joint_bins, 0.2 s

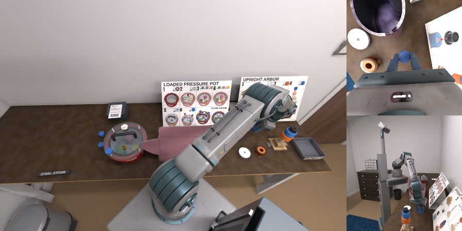R joints 97 68 -10 61 25 62 31, -19 -631 73, 22 8 -97, 55 -83 6, 31. Torso joints 592. Base. Head -47 50. Camera -8 93 821, 43 -47 -77, -73 -68 1

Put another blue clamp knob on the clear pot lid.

122 95 138 171 122 79 81 49 128 128 128 128 128 128
